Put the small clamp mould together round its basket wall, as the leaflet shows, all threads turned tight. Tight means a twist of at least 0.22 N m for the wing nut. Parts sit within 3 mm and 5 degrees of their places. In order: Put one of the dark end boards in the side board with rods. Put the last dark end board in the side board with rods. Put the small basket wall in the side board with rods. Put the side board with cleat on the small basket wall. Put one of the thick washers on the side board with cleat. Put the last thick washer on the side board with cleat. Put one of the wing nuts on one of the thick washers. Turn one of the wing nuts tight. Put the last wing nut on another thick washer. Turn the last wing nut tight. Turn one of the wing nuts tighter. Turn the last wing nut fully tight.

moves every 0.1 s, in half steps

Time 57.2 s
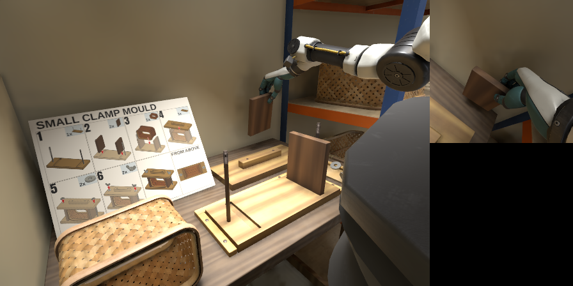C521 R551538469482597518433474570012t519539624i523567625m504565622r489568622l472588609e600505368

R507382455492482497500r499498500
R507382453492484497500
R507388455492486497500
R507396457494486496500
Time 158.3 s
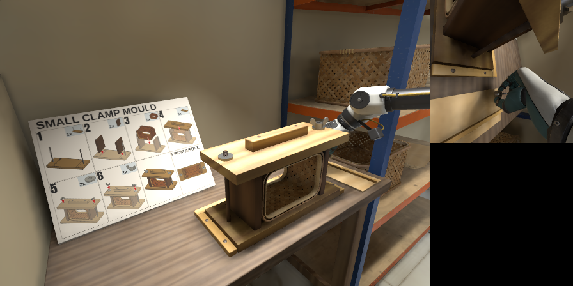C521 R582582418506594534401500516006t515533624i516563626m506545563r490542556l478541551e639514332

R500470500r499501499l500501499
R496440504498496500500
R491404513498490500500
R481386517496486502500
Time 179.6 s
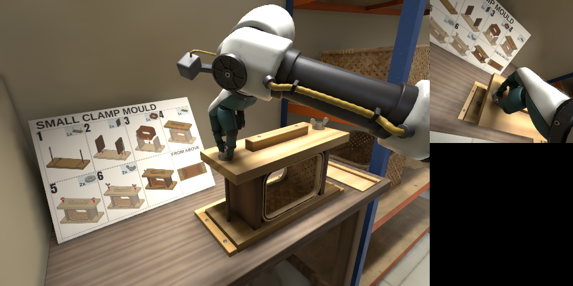C521 R503544355500600500461500592005t513532624i516560625m507545563r490543556l478542551e575519288

R500494496500508500500
hold
hold
hold
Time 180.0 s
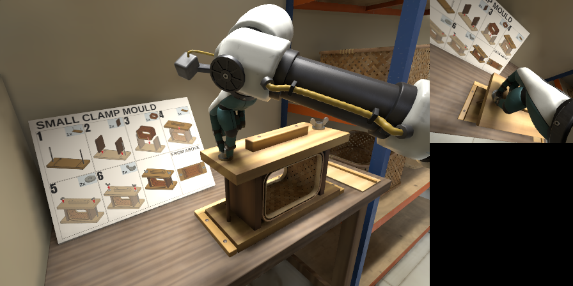C521 R503544355500600500463500593005t514532624i516560625m507545563r490543556l478542551e575518288

R500494496500490500500t512528488i505475489
R500494496500478500500t504510497i501491497
R500494496500470500500t500499500i500501500
R500494496500468500500t500497500i500503500
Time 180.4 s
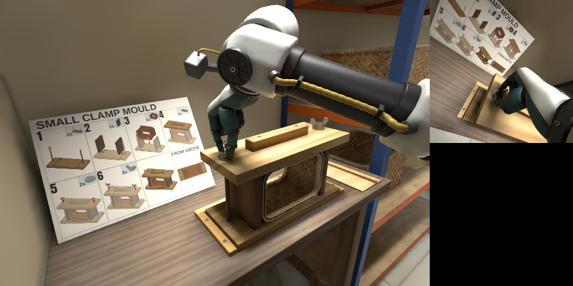C521 R503543355500600500450500587009t514530624i515563625m507545563r490543556l478542551e576519288

R500496498500470500500t500495500i500504500
R500496498500472500500t500486500i500513500m500498503r500498504l501498503
R502498498500478500500t501488500i500513500m500499503r500499504l500499503
R502494498500482500500t501493500i500508500m500498508r500498507l500499504
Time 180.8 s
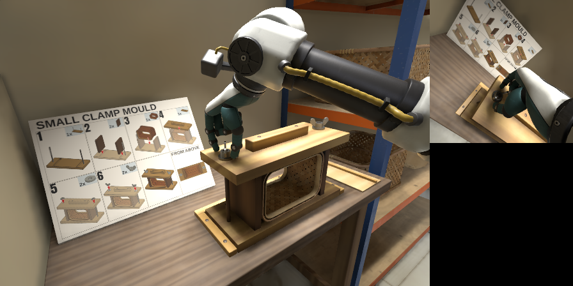C521 R503543355500600500436500577026t514518624i515575625m507544566r490541559l478541554e578520291

R502478498500490500500m499499507l500499502
R502458496500494500500m499500506r500500504l501498504
R500442496500494500500m500501504r500500502l501499504
R500442496500492500500m500501502r500500502l501499503
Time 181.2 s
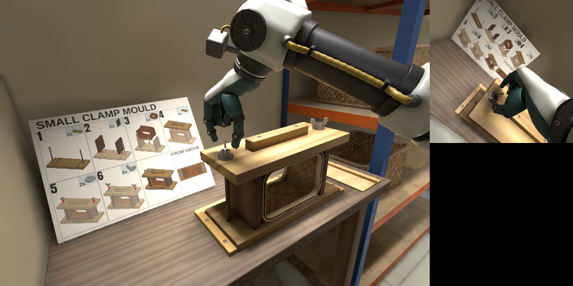C521 R503536355501600500432500573026t515518624i515575625m506543574r490541564l478539558e577519292

R502460498500488500500r500500502
R502486498500488500500l500500501
R502510498500490500500r500500501
R502518498
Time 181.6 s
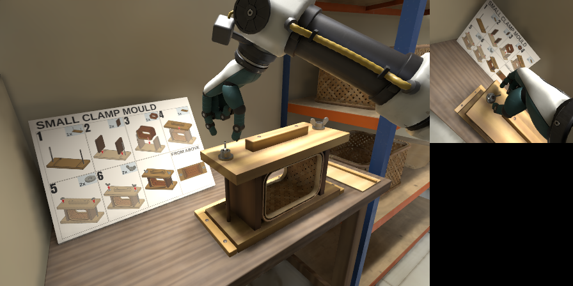C521 R503534355500600500427500568026t515518624i515575625m506544574r490541566l478539559e577518294

R502512498
hold
R500498496
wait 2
R500500498500492500500
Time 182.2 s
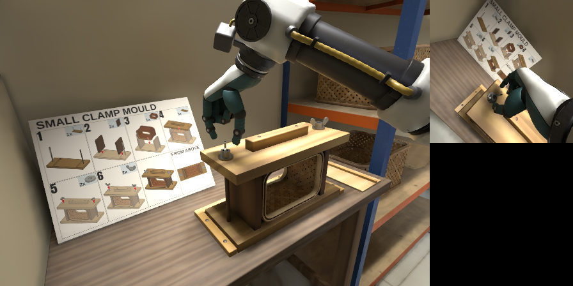C521 R503536355500600500427500568026t515518624i515575625m506544574r490540566l478539560e578519293

R502506498500484500500
R502518498500482500500
R502526498500486502500
R502530498
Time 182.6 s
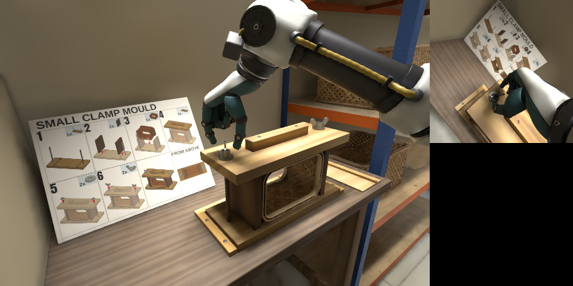C521 R503539355500600500421500561026t515518624i515575625m506544574r490540566l478539560e580520295

R502526498
R502516496
hold
hold
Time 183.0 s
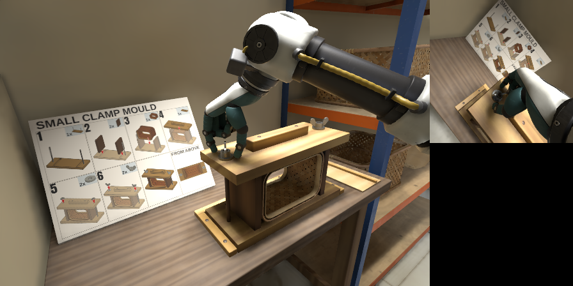C521 R503543355500600500420500560026t515518624i515575625m506544574r490540566l478539560e582522294

hold
Rt500504500i499496500
hold
Ri500496500
Rt500503500i500496500
Ri500496500
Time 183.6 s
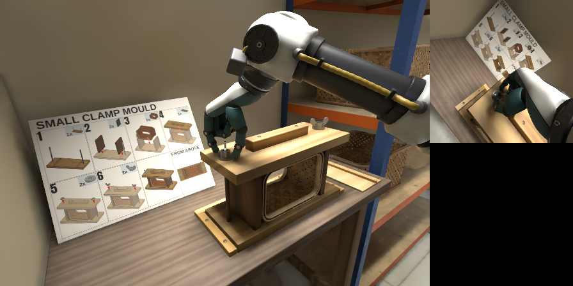C521 R503543355500600500420500560020t515522624i515571625m506544574r490540566l478539560e582522294

Rt500503500i500496500
Rt500503500i500496500
Rt500503500i500496500
Rt500503500i500495500
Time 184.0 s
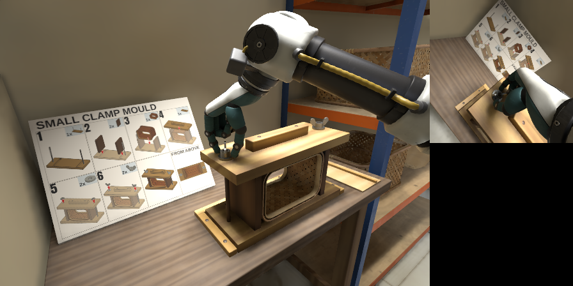C521 R503543355500600500420500560015t515525624i515567625m506544574r490540566l478539560e582522294

Rt500503500i500495500
Rt500503500i500495500
Rt500500501i501495500
Rt500503500i501495499
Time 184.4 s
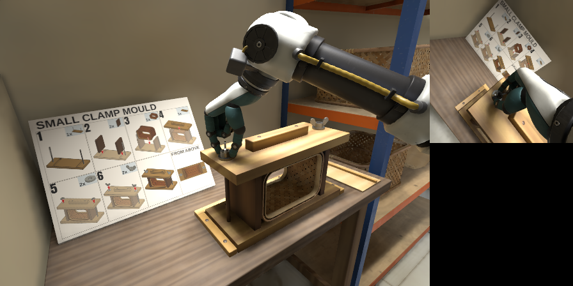C521 R503543355500600500420500560010t515528624i516562626m506544574r490540566l478539560e582522294

Rt501514496i502485494m500500498r500500498l501500498
Rt503527489i505473487m500500497r500500497
Rt504534484i507465481m500500497l501501497
R502496496502508498500m500500497r500500497
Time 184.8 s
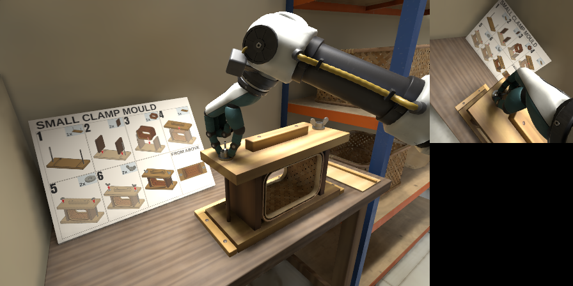C521 R503544355500600500420500560005t515532623i516560625m506544571r490540564l479539557e582522294

R502496498502522498500t505534484i507465481m500500497r500500497l501501498
R500496498500536498500m500500497l500500498
R502496498500542500500t506530487i506468484m500500497r500500497l500500498
R502496498500544500500t508534484i507465481m500500497l500500498
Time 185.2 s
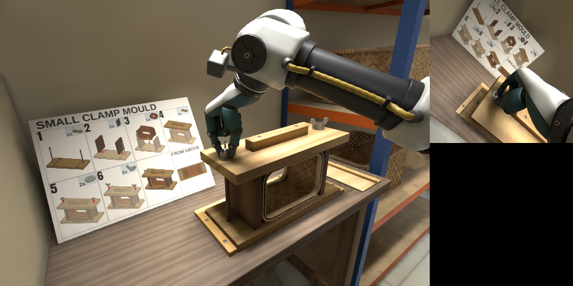C521 R503543355500600500435500576005t511532623i517560625m506544567r490540560l479540554e579521291

R502496498502544500500m500500497r500501497l500501498
R504496498502544500500t511534484m500500497r500501497l500501498
R504496500502544500500i506466481m500500497l500501498
R506496500500538500500t515534483m500501498r500501498
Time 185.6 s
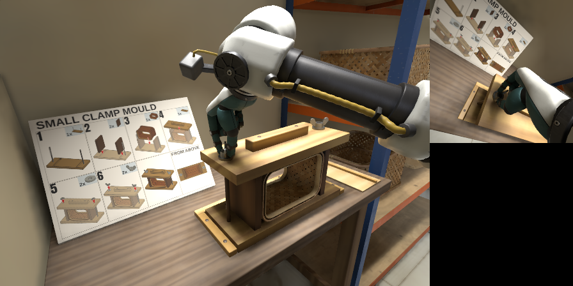C521 R502544355500600500458500591005t507532623i517558625m506544564r490541557l478541552e576519288

R506496500500528498500
R506496500500520498500t516535483r500501499l500501499
R506496500500516498500
R506496500500516500500
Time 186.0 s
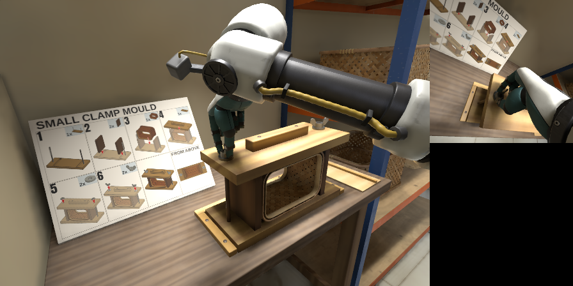C521 R502544355500600500470500595004t509532623i518558625m506545563r490542556l478542551e574517287

R506496500500516498500t516535483i505467481r500501500
R506496500500516498500
R508496499500516498500
R502496498500496500500t519535483
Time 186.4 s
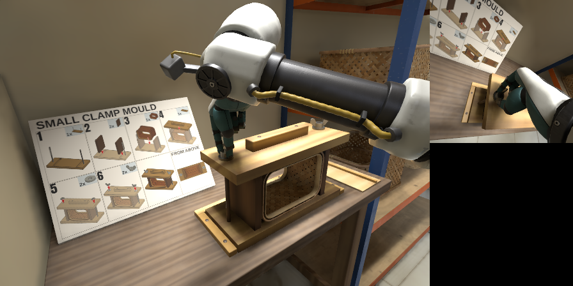C521 R502544355500600500479500598005t508532623i518559625m506545563r490543556l478542551e573516287

hold
hold
R498496494500500500500t517536482i506468482
hold
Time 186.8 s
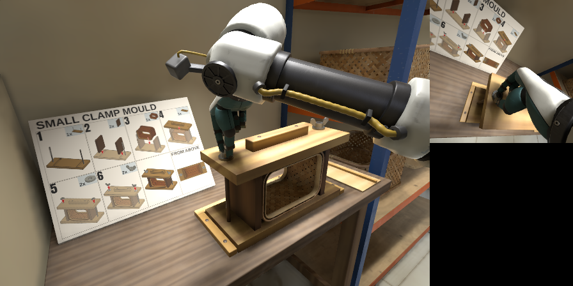C521 R503543355500600500474500596006t512531623i517559625m506545563r490543556l478542551e573517287

R498496494500496500500t510521493i503481492
R500496494500486500500t501502500i500498500
R500496494500476500500t500498500i499502500
R498498494500470500500t500496500i499503500
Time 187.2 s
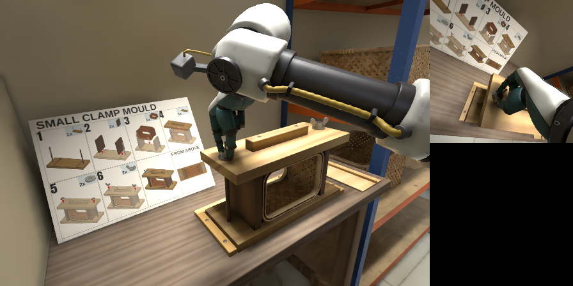C521 R503543355500600500464500593009t511530624i517562625m506545563r490543556l478542551e574518287

R500498494500468500500t502491500i500508500m500500502r500499502l500499501
R502496496500470500500t504486500i499514499m500498504r500497503l500499503
R502496498500474500500i498512500m500500506r500498506l500499504
R502496500500478500500t502495501i498506500m500500506r500500504l501498506
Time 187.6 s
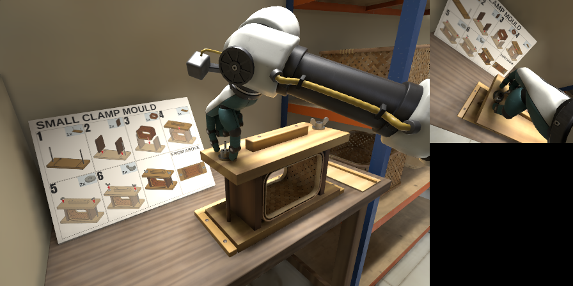C521 R502544354500600500447500585028t514517624i515575625m506544568r490541561l478541554e577520289

R500486498500484500500t501501501m500500506r500500503
R502462498m500499505r500500502l500500503
R502446498500492500500r500500502l500500502
R508444499500484500500r500500502
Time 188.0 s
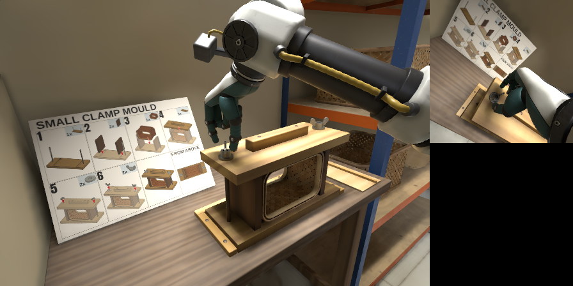C521 R503537355500600500441500580026t515518625i515575625m506543574r490541563l478540558e576519290

R516456501500474500500r500500502
R524462502500464500500
R532470504498458500500r500500502
R538476505498456500500l501500501
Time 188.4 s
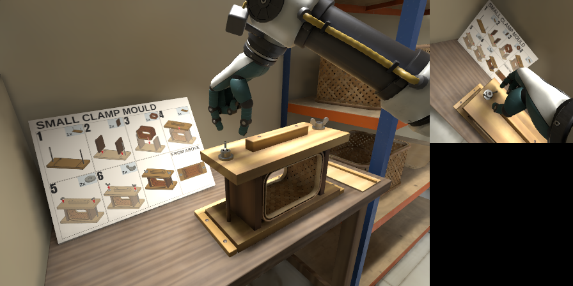C521 R507531356500600500423500564026t515518625i515575625m506543574r490541566l478540559e579519295

R538482505498458500500
R536484505500460500500
R530488502500468500500
R524492500500476500500
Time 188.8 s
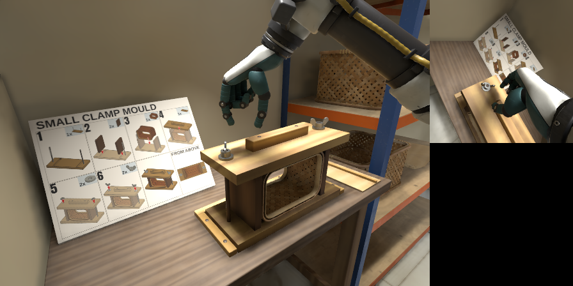C521 R514529357500600499410501544026t515518625i515575625m506543574r490541566l479539560e586521303

R516494499500486500500
hold
hold
hold
hold
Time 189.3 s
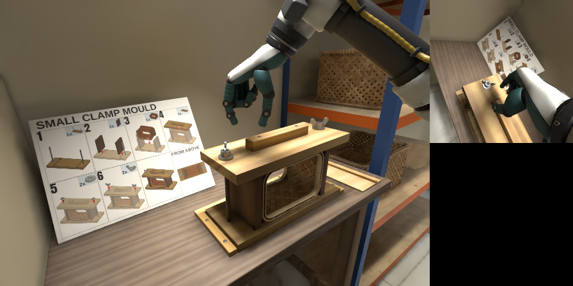C521 R515529357500600499408501540026t515518625i515575625m506543574r490541566l479539560e589522305

B501494500
B504481500
B507467500
R505500510498500500500 B509456501
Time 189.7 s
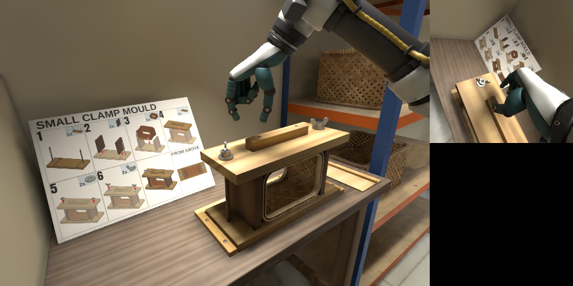C521 R517528364501600500408500540026t515518625i515575625m506543574r490541566l479539560e591522312

B510450501
B510447500
B510451500
B508461500
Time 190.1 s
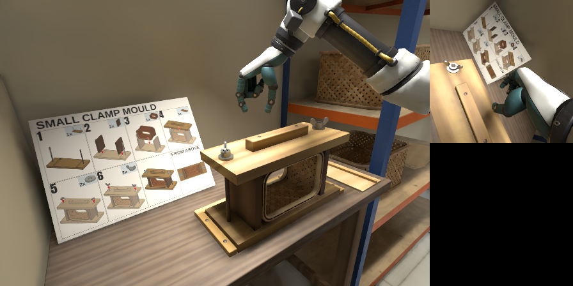C521 R525529387500600499408501540026t515518625i515575625m506543574r490541566l479539560e597521332

B505474500
B502488500
hold
hold
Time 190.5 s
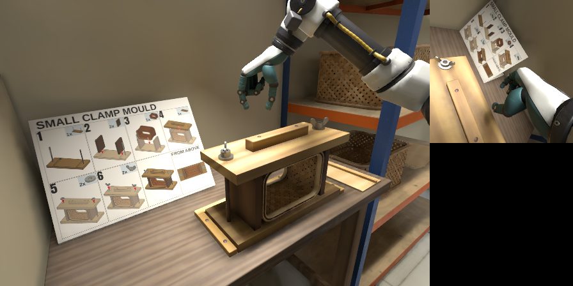C521 R526529390500600499408501540026t515518625i515575625m506543574r490541566l479539560e598522338

hold
hold
hold
hold
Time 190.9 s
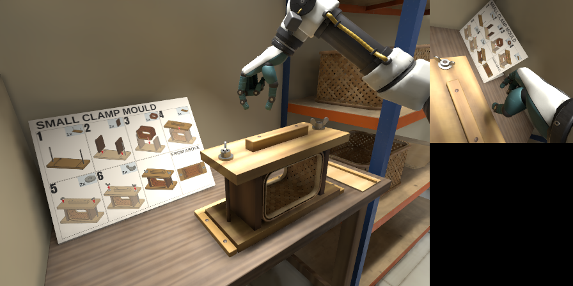C521 R526529391501600499408501540026t515518625i515575625m506543574r490541566l479539560e599521339

hold
hold
R510496495500490500500
R524496500500480500500
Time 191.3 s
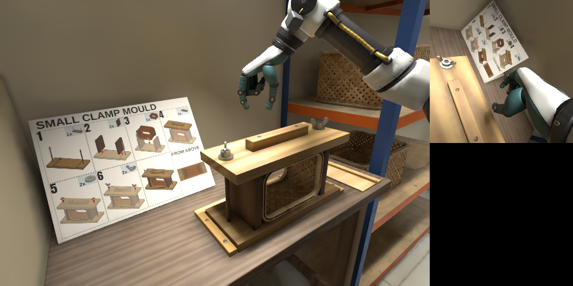C521 R526529390501600499407501537026t515518625i515575625m506543574r490541566l479539560e599522339

R538496505500468500500
R547496507500462500500
R552496504500456500500
R552496502500456500500
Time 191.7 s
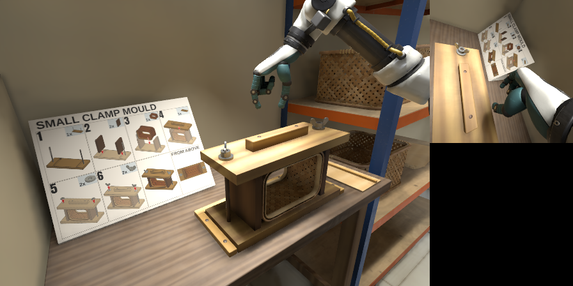C521 R535529392501600499401501513026t515518625i515575625m506543574r490541566l479539560e610522348

R552494500500456500500
R552494500500456500500
R554494500500454500500
R554496502500456498500
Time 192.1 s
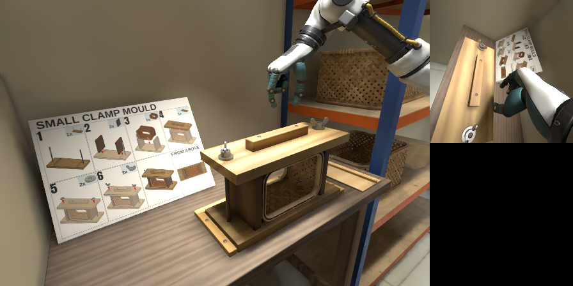C521 R544528392501600500401501487026t515518625i515575625m506543574r490541566l479539560e623519358

R556496502500456498500
R556496500498456500500
R558496498498454500500
R558500498498454500500
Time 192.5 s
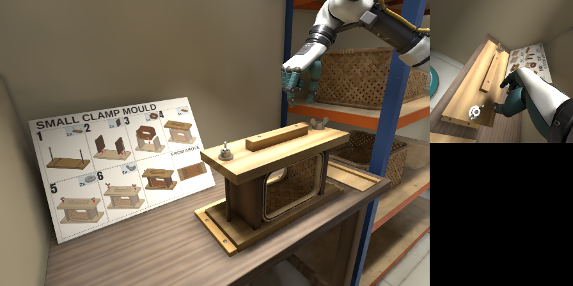C521 R556528393502600500410502455026t515518625i515575625m506543574r490541566l479539560e635513366

R556502498500456500500
R552508498500456500500
R546516499498460502500
R536522497498464502500
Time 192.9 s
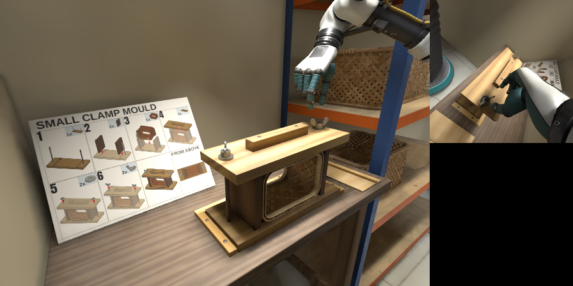C521 R565531393500600500426500433026t515518625i515575625m506543574r490541566l479539560e643508371

R524526496498476502500
R512526495500484500500
R504518498
hold
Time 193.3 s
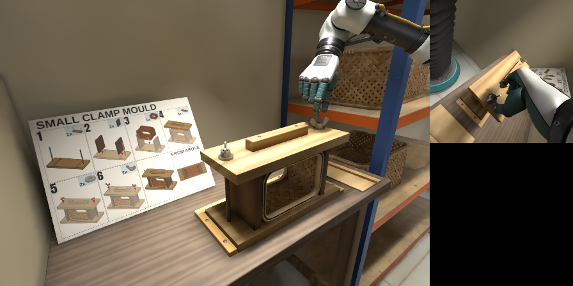C521 R567536393500600500433500426026t515518625i515575625m506543574r490541566l479539560e644508370

hold
hold
R500514498
R500530498
R500538498
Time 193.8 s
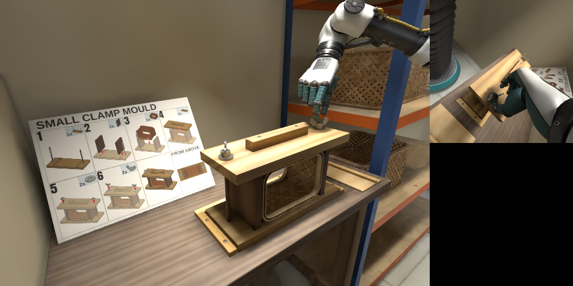C521 R568538393500600500433500426026t515518625i515575625m506543574r490541566l479539560e644510369

R500530498
R500516498
hold
hold
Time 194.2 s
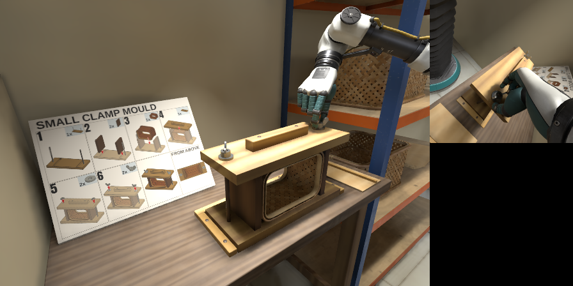C521 R568543393500600500433500426026t515518625i515575625m506543574r490541566l479539560e643511368

hold
Rt500505500i500495500
hold
Rt500505500i500495500
Rt500505500i500495500
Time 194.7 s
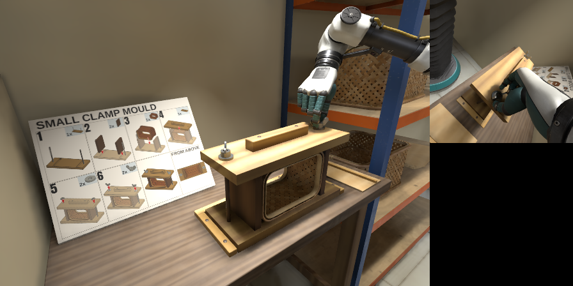C521 R567543393500600500433500426018t515523625i515570625m506543574r490541566l479539560e643511368

Rt500505500i500495500
Rt500505500i500495500
Rt500505500i500495500
Rt500505500i500495500
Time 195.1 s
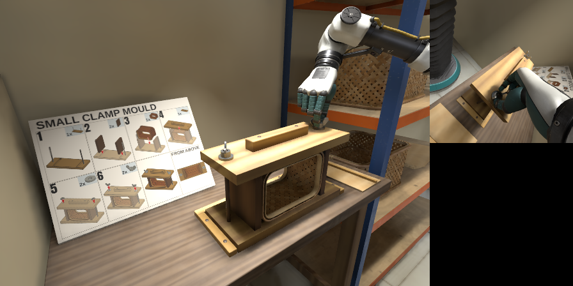C521 R568543393500600500433500426011t515528625i515565626m506543574r490541566l479539560e643511368

Rt500500499i501494500
Rt500499500i501494500
Rt500509498i501492498r500499499l500500499
R500498498t502525492i503479491m500500498r500500497l500500498
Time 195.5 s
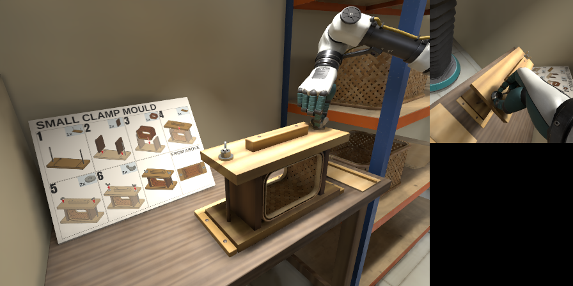C521 R567543393500600500433500426008t515529625i516560626m506543574r490540566l479540559e643511368

Rt504538483i506468483m500500497l500500497
Rt504540481i507466481m500500497r500500497
R498496500500508500500t504539481i507466481m500500497r500500497l501500498
R498496500500524500500m500500497l501501498
